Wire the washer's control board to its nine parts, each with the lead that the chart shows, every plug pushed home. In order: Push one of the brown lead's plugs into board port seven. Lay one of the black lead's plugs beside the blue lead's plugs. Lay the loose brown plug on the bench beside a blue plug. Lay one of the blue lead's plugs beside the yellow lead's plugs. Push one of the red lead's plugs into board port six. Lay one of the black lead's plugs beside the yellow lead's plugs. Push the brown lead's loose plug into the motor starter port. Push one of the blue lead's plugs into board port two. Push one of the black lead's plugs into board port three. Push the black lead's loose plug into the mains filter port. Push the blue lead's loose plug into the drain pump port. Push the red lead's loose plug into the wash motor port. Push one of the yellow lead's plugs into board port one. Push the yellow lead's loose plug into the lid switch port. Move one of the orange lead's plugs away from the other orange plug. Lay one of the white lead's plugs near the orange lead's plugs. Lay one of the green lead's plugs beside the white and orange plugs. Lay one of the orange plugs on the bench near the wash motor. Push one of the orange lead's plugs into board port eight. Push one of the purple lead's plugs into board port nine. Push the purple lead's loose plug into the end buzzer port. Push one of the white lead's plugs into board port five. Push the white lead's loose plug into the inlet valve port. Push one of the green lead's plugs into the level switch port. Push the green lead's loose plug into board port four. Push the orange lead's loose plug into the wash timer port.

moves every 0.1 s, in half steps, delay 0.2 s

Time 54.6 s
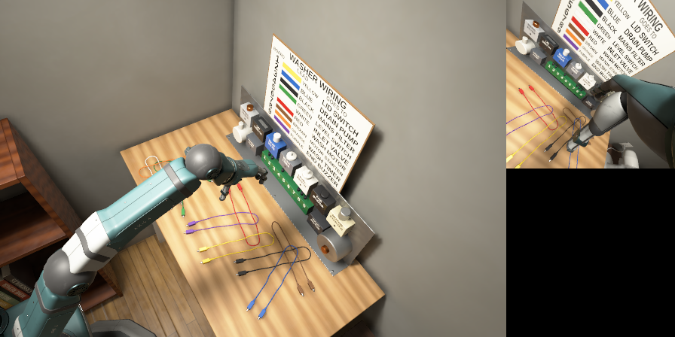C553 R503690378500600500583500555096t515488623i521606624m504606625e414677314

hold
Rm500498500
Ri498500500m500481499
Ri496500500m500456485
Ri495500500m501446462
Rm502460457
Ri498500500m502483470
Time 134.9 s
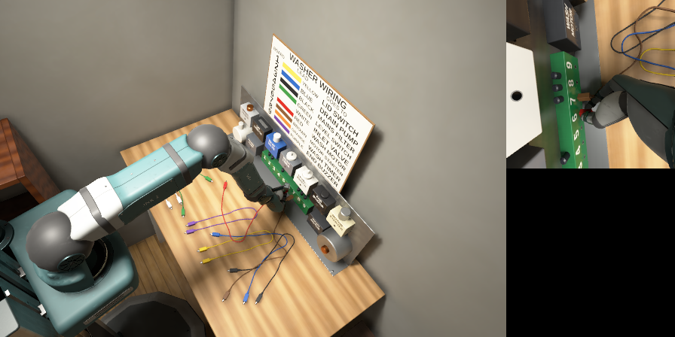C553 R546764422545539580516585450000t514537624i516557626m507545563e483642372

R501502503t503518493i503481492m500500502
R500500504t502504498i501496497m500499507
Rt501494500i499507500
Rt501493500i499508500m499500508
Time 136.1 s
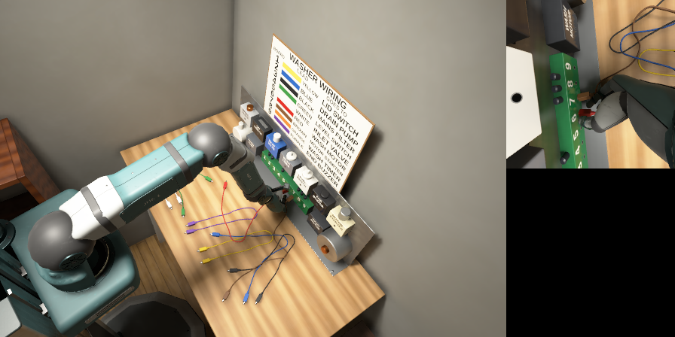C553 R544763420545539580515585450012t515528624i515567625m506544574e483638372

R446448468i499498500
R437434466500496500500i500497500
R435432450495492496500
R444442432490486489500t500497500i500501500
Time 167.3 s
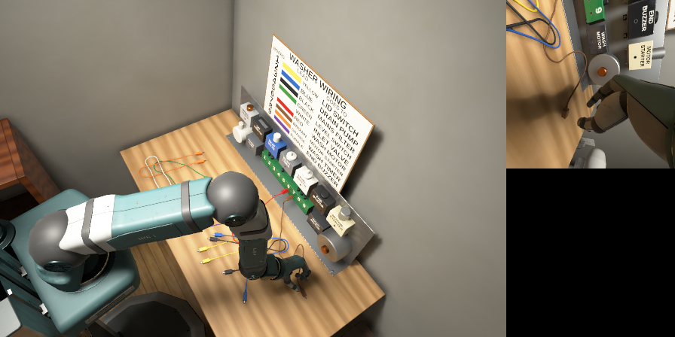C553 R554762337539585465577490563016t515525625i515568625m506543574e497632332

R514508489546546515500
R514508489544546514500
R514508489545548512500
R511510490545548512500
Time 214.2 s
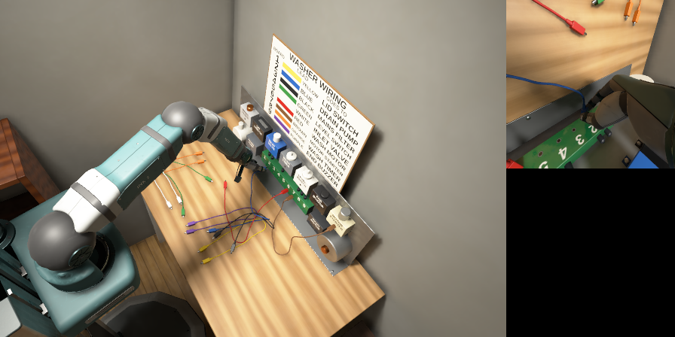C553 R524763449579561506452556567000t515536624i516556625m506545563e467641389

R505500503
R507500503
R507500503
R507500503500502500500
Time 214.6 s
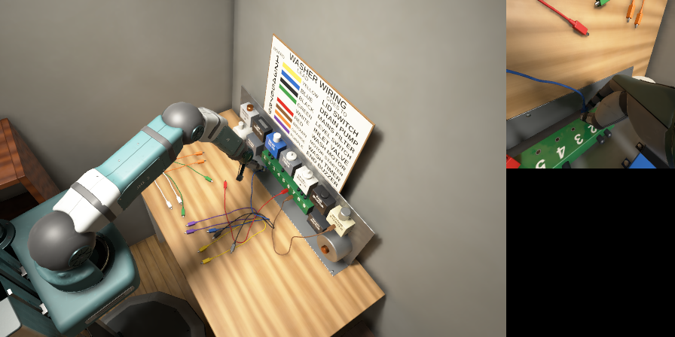C553 R525763449579561505451557565000t515536624i516556625m506545563e467642389

R509500504
R512500503
R514500504
R516498508
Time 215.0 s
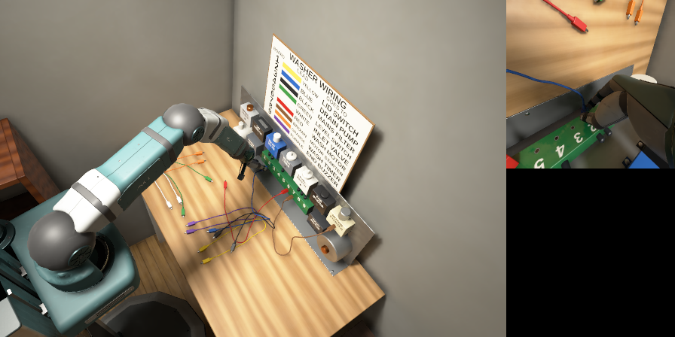C553 R526763450579561505451557566000t515536624i516556625m506545563e467643389

R518498509503502499500
R521498508
R521498508
R523498508
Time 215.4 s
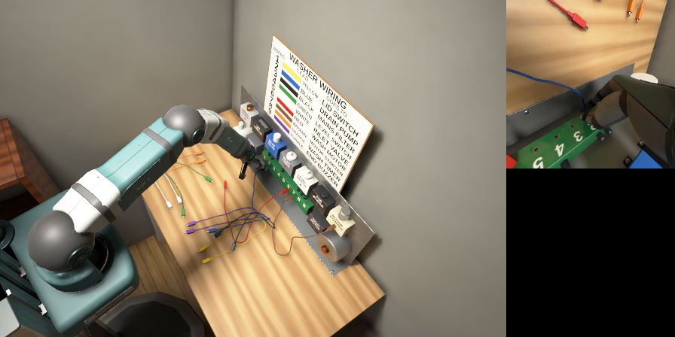C553 R527764451579562505451557566000t516536624i516556625m506545563e467644389

hold
Rt501524490
hold
hold
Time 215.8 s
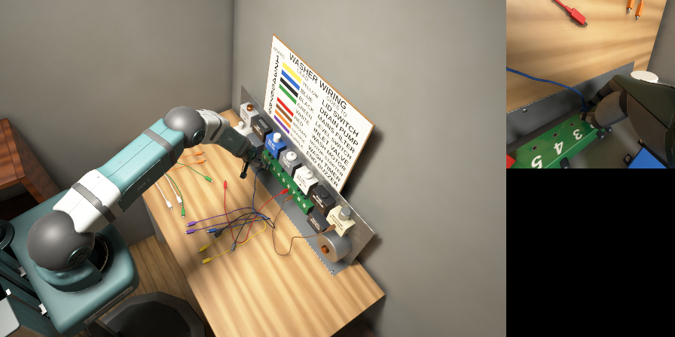C553 R528763452579561504452557566000t517536624i516557625m506545563e468645388

R508500502500500500500
R502500501t501518493i504481492
R502500501t500506498i501493498
Rt500499500i498501500
Rt500497500i495503499
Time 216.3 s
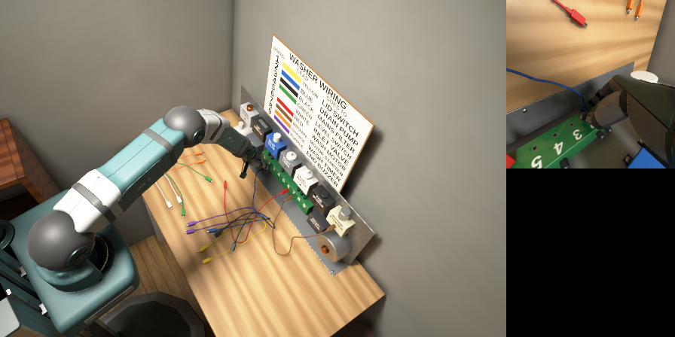C553 R528763452579562504452557566000t517536624i522557626m506545563e468644389

Rt500495500i498504499
Rt499494500i498506499m500501503
Ri498505500m500500505
Rt499498501m500498508
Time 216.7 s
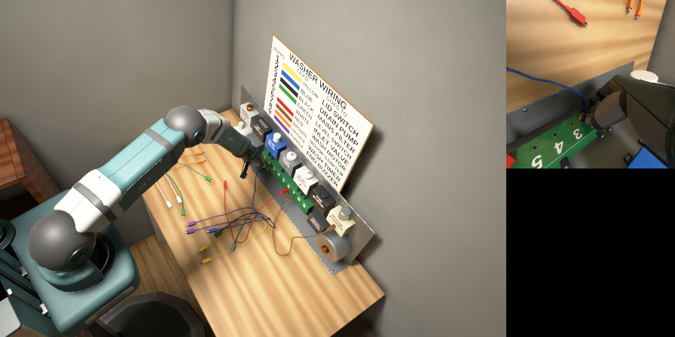C553 R528763452579562504452557566006t517532624i517561625m506545563e468645388

R496498498
R486490493i500499500m500501504
R470480488500498500500m500500502
R459472483500496500500m500500502
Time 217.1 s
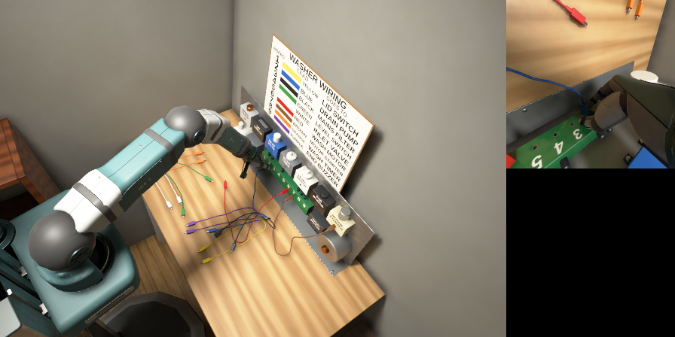C553 R528763451579562504452557566011t516529624i515565625m507543570e468644388

R453468478500496500500
R446462468500496500500m500500502
R439454456499496502500
R432446446
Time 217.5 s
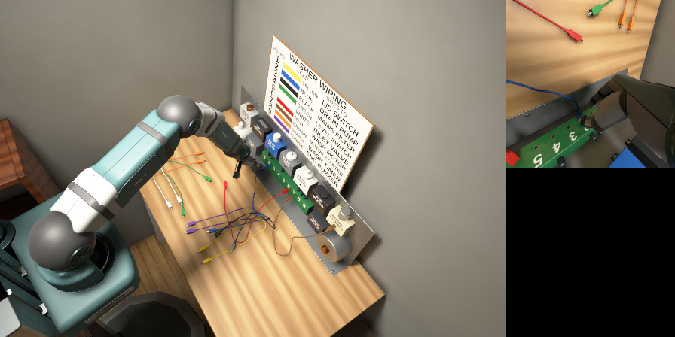C553 R519757447579561507450557565010t516529625i515565625m507543573e464631388

R433444440503502504500
R447444435507516510500
R464446430510532516500t500497500i500503500
R486454431515544520500
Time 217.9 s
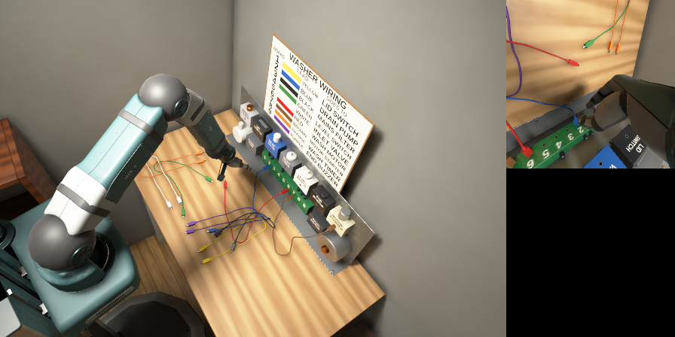C553 R506747438578562508449556565010t516529625i515565625m507544574e459618385

R502464435518554522500
R510468441520558523500
R512468442520558523500
R513470440520556523500
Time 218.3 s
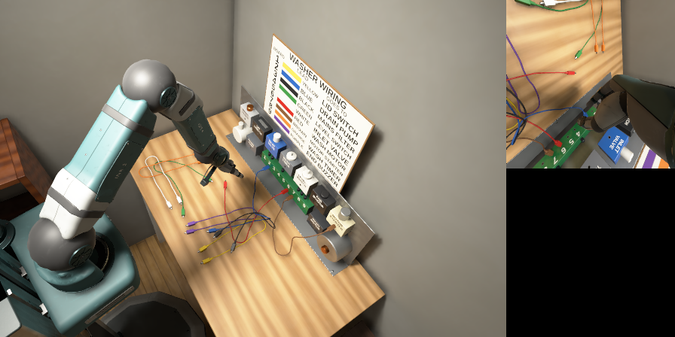C553 R501737422567573492467540586014t515526625i515567625m507544574e457603375

R511472439521556521500
R513474440521556521500
R513478440521556521500
R513482440522558519500
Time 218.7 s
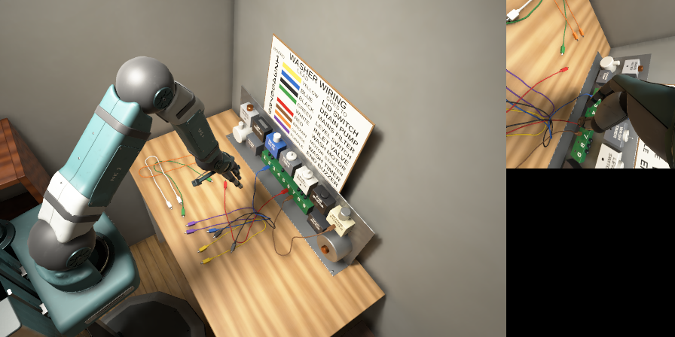C553 R502732411551584481496524597015t515526625i515567625m507544574e457598368

R514484438522558519500
R512488437523556517500
R512492437523556517500
R512496437524556516500
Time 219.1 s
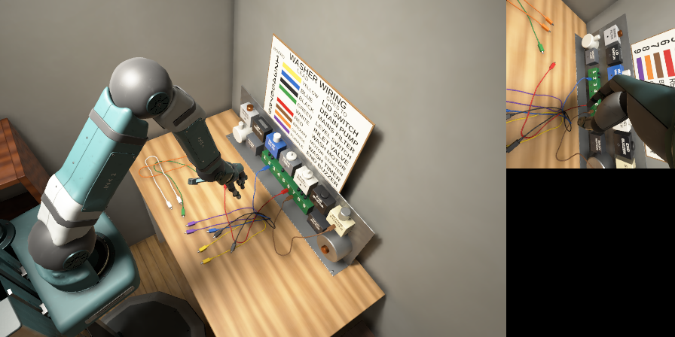C553 R503728397526594479539509592015t515526625i515567625m507544574e459592358

R512498437525558516500
R510498436525558516500
R510500436524556514500
R508504435525556512500
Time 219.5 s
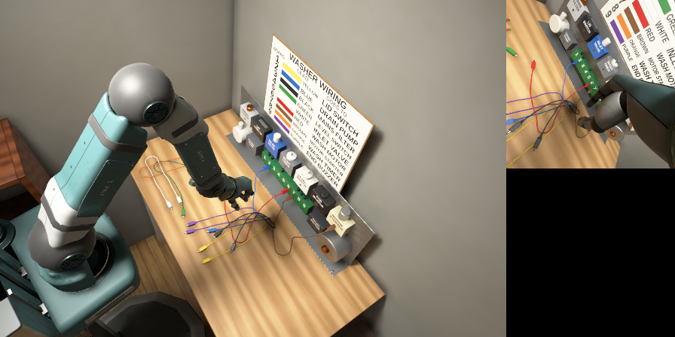C553 R504727386510599489568502573015t515526625i515567625m507544574e460591353

R507510437525556512500
R508524442524552511500
R507538448520544509500
R505544465514528504500
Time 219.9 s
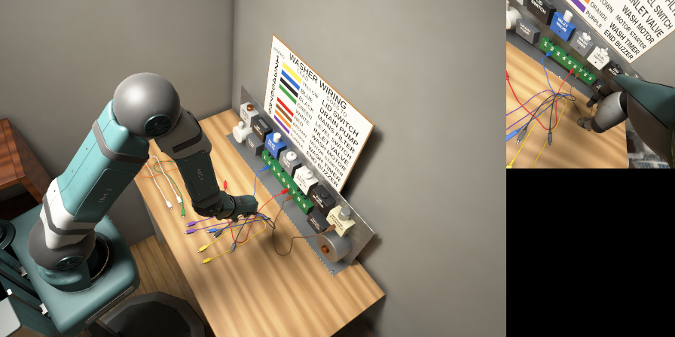C553 R505729373498600509594499535015t515526625i515567625m507544574e466592347

R503540484506512501500
R501524494
R501508498
R501500498500500500500
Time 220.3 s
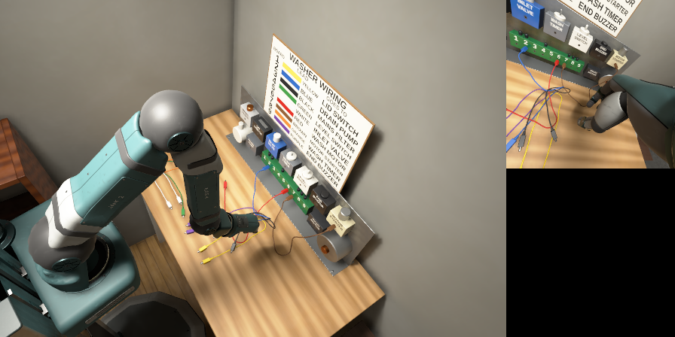C553 R506737368497598518598500518015t515526625i515567625m507544574e473598347

hold
hold
hold
hold
R496518500504504500500t500497500i500503500
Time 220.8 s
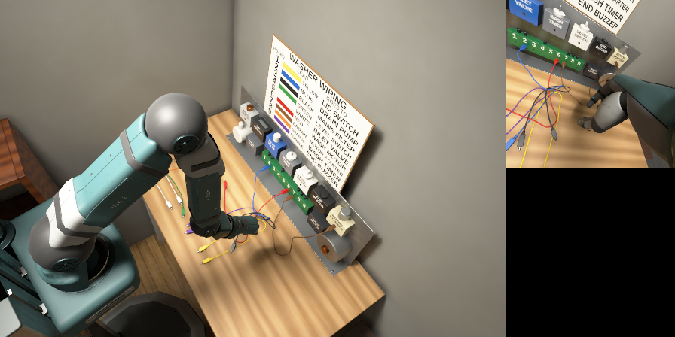C553 R506737368497598518598500518015t515526625i515567625m507544574e473599347

R492540503511510501500
R487564505517518501500
R482580505522522499500
R478590505525524498500
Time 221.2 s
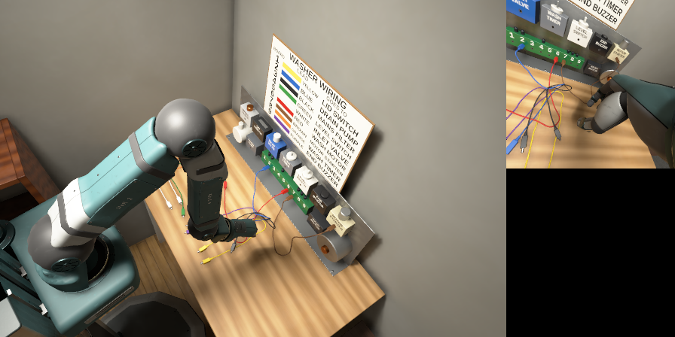C553 R505743368498597522599499513018t515524625i515570625m507544574e477603349

R477594507526524501500
R480590506524522500500
R483580503520516500500
R488566501513510500500
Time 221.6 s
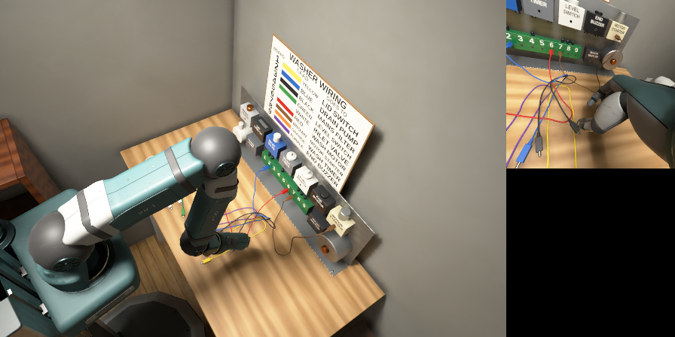C553 R501762370502592540600500496019t515523625i515570625m507544574e488626355

R496554500
R500542500
R501530498
R501514498
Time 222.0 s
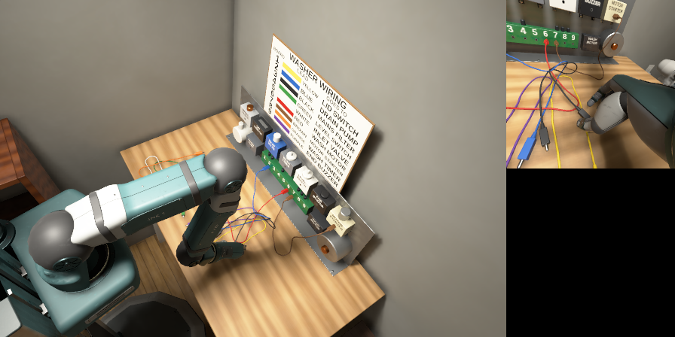C553 R499775371505588547599500489019t515523625i515570625m507544574e492645358

hold
R500500500
Rt500507500i500496500
hold
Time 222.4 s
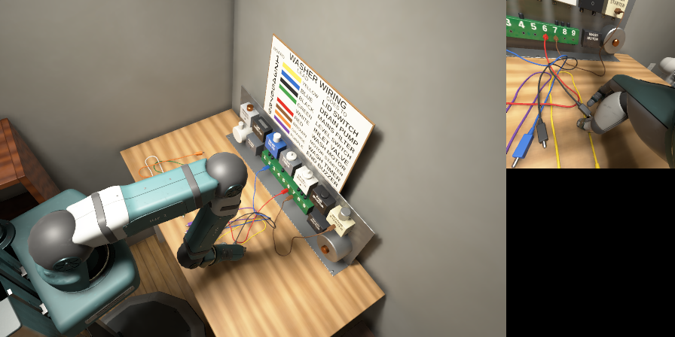C553 R499778371505588546599500489019t515523625i515570625m507544574e492649359

Rt500506500i500496500
Rt500505500i500496500
Rt500505500i500496500
Rt500505500i500496500
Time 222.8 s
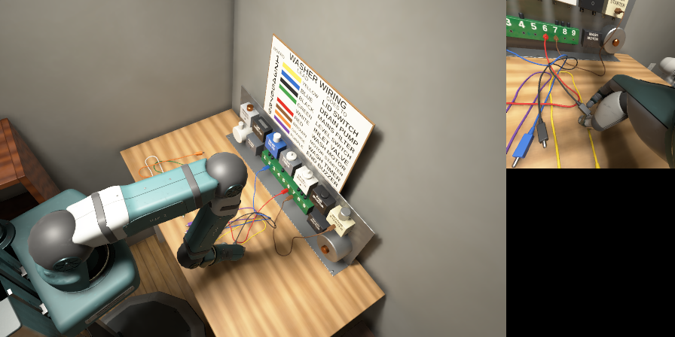C553 R499778371505588546599500490009t516531625i516566625m507544574e492649359

Rt500505500i500496500
Rt499505500i500496500
Rt499506499i500497500
Rt500507498i501494499m500500499
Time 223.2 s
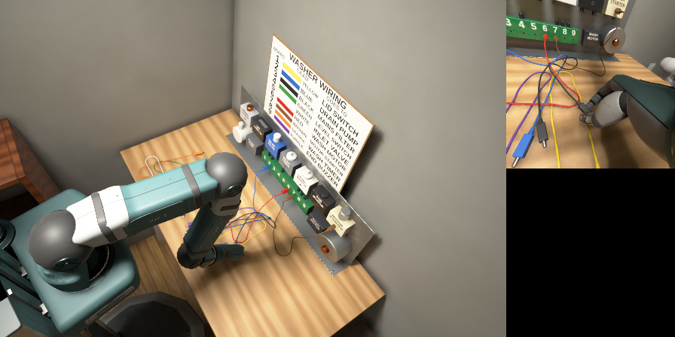C553 R499778371505588546599500490002t516536625i515562626m507544574e492649359

Rt501513496i502487496m500500497
Rt502517494i503482494
Rt501512496i502487496m500500497
Rt501508498i501492498m500500497
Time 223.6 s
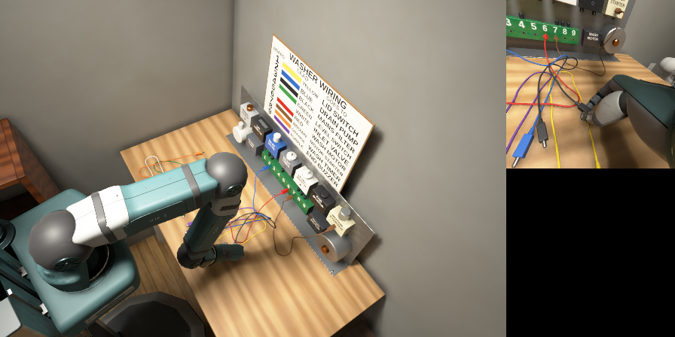C553 R499778371505588546599500490000t515538625i516561626m507544572e492649359

Rm500500497
Rm500500497
Rt501509497i502490497m500500497
hold
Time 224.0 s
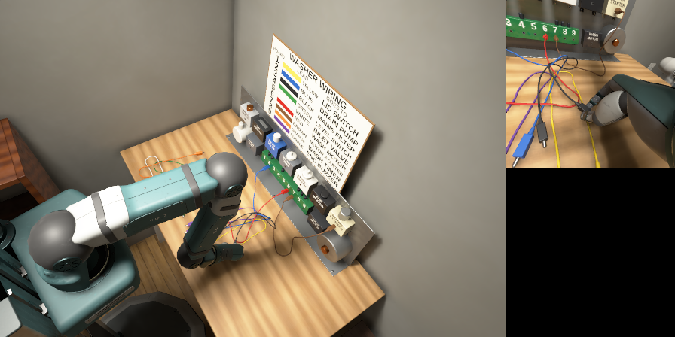C553 R499778371505588546599500490000t515538625i515561626m507544569e492649359

Rm500500497
R500498500502502501500
R503484504505508509500
R504466511510514516500
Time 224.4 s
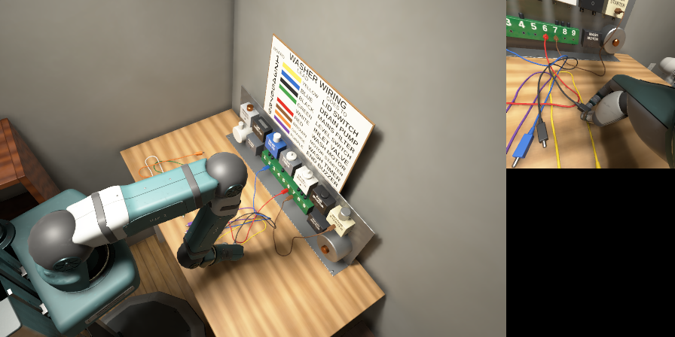C553 R499777371505588547599500489000t515538625i516561626m507544565e492649359

R500458520517524526500
R492458527519532535500
R488460534521538541500
R485462537520540542500i501489497m500501499
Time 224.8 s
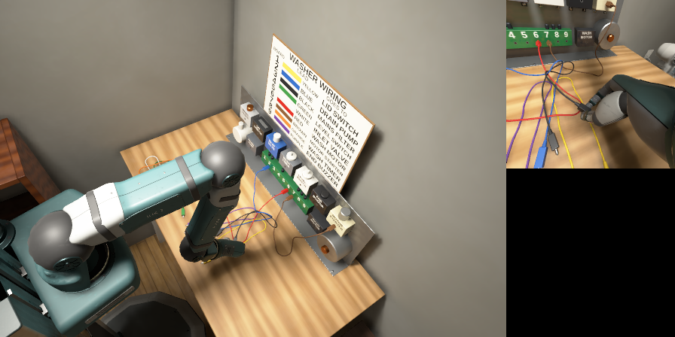C553 R499770375498583556595519474000t515538625i516561626m507544565e489637360

R484466539517544543500t501511496i501488496
R482470542513546544500t502513496i502486496m500501499
R485484546509546542500t502514495i503485495
R486498549505548540500t502516494i503483494m500500499
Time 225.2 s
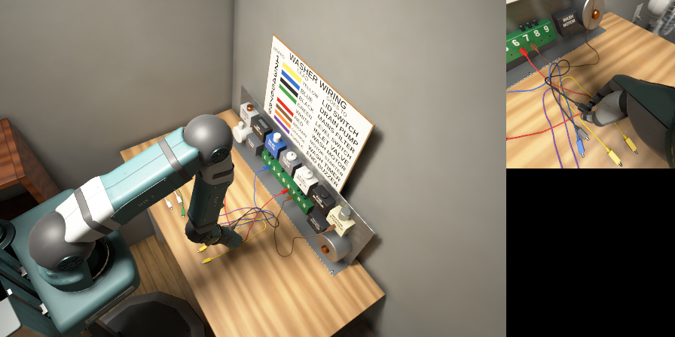C553 R495762384494574567572550452000t515538624i516560626m507545564e482623365

R488510554501550540500t502517494i502482493
R487514556497552539500
R487516556493552534500
R487518556489554532500
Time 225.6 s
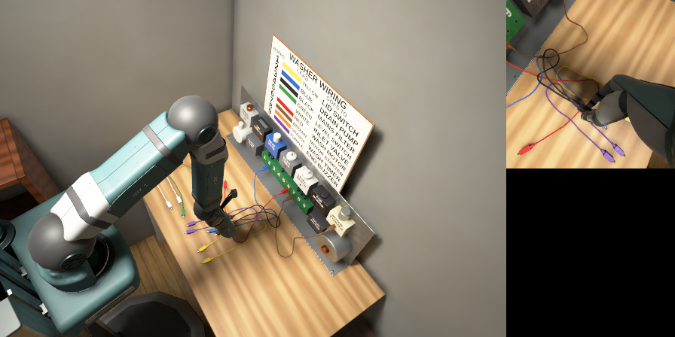C553 R493763395499571570533567433000t514539624i515560626m507545563e475620372

R479526559484554530500
R468534563482550525500
R458538556481538517500
R454538540484526510500
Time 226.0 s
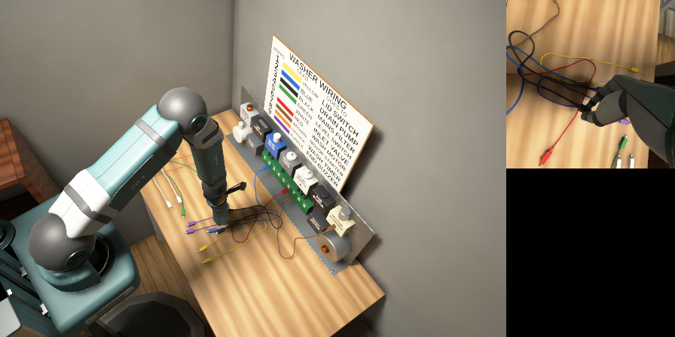C553 R488769407509579561491562422000t514539624i515560626m507545563e468625381

R457530526490514507500t503515495i503485495
R464520516494506504500t503510497i502490497
R479510508t502509497i501491497
R493504501t501507498i500493498
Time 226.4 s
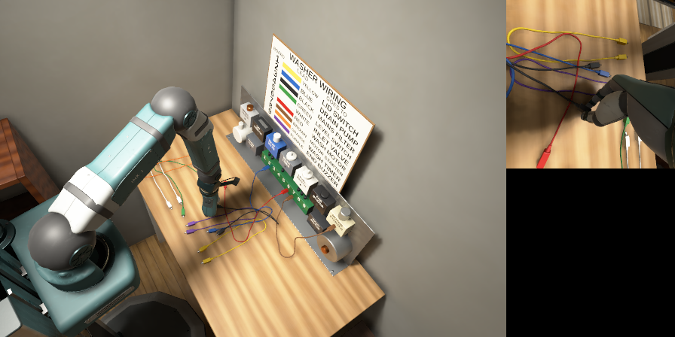C553 R480775413511584553478554419000t514538625i516560626m507545563e463630388

Rt500503499i500497499
Rt500499500i501500500
Rt500497500i500503500
Rt500496500i500505500
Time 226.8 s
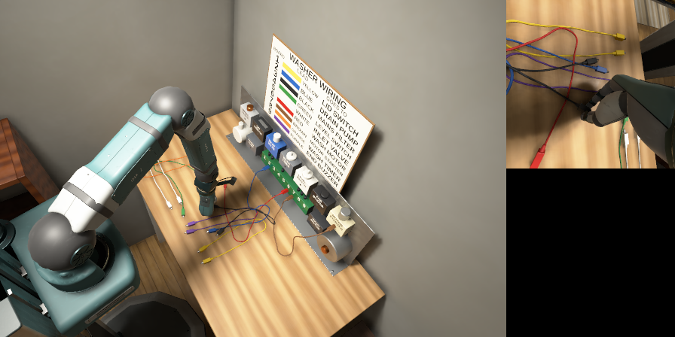C553 R479776413511584553477554419001t514537625i516561626m507545563e462632389

Rt501491499i500507499m500500502
Rt501493500i499507500m500499507
Rt501496500i499507500m500499505
Rm499499504
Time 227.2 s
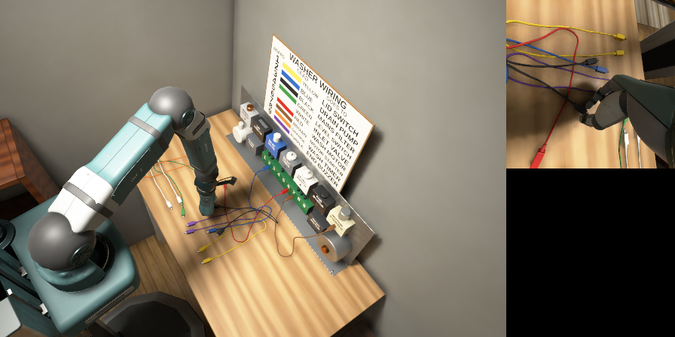C553 R479776413511584553477554419009t514531624i516564625m507545564e462632389

Rm499500502
Ri498505501m500500502
Ri498505501m500500502
Ri498506501m500500502
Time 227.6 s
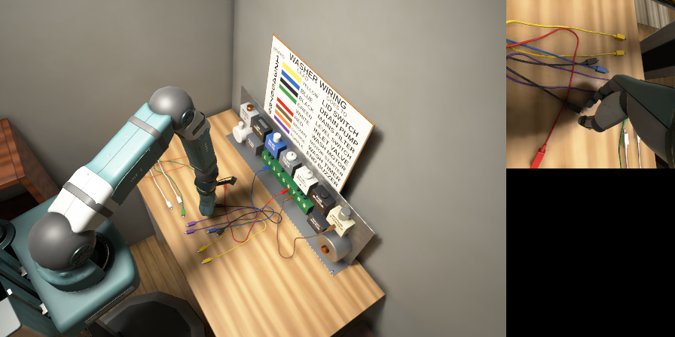C553 R479776413511584553477554419011t515528625i516566624m506544570e462631389

R498500499t500497500i499509501m500500502
R498486499500494500500i499510501m500500502
R501468498503488499500t500498500m500500502
R503468499508472497500i500502501m500500502
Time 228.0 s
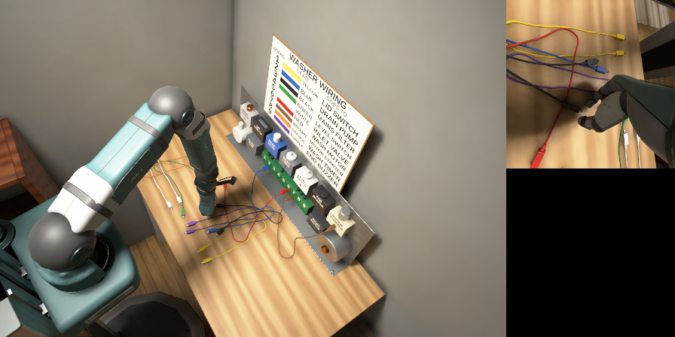C553 R479775413511584553478554419014t515527625i515568625m506543572e461631389

R503482499511454494500i501494500
R503492499512440493500i501493500
R503494499513436491500
R503494499512434488500
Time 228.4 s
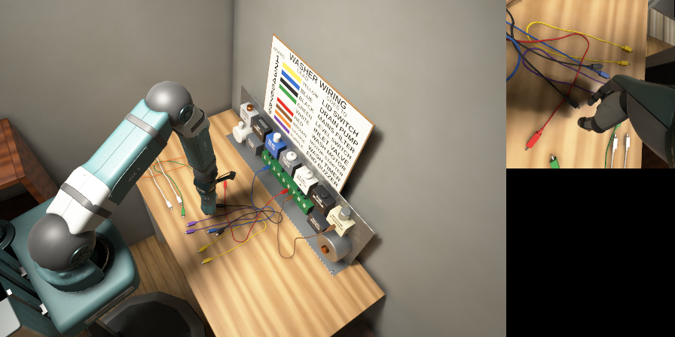C553 R478770413496580560505560420016t515526625i515570626m506543574e462626387

R503494499511434485500
R502494501510434483500
R501494503509434482500
R501492503507436481500
